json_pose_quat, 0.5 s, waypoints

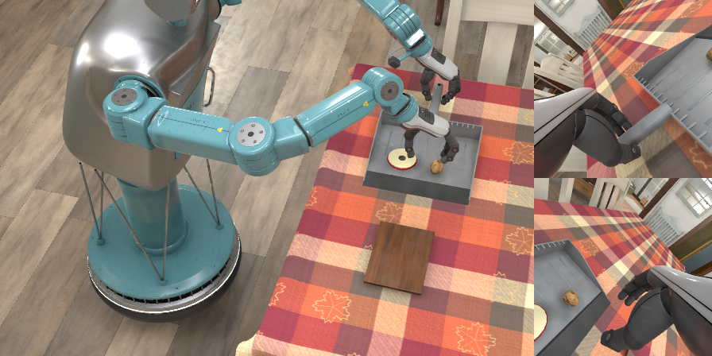R 760 -91 131, 2 0 -100, 99 14 2, 54, tips 15 12 125, 22 81 125, 4 81 126. L 750 186 55, 2 0 -100, -100 0 -2, 22, tips 15 -24 125, 21 -61 126, 4 -61 126. Camera 838 -1346 1368, -23 65 -73, 96 29 -5
{"right": {"position": [0.760, -0.091, 0.131], "rotation": [0.008, 0.657, 0.754, 0.008], "gripper": 0.054, "thumb": [0.015, 0.012, 0.125], "index": [0.022, 0.081, 0.125], "middle": [0.004, 0.081, 0.126]}, "left": {"position": [0.750, 0.186, 0.055], "rotation": [0.006, -0.707, 0.707, -0.006], "gripper": 0.022, "thumb": [0.015, -0.024, 0.125], "index": [0.021, -0.061, 0.126], "middle": [0.004, -0.061, 0.126]}}

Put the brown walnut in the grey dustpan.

{"right": {"position": [0.736, -0.163, 0.164], "rotation": [0.007, 0.672, 0.741, 0.005], "index": [0.021, 0.081, 0.125]}, "left": {"position": [0.750, 0.186, 0.082], "gripper": 0.062, "thumb": [0.015, -0.007, 0.124], "index": [0.021, -0.083, 0.125], "middle": [0.004, -0.085, 0.125]}}
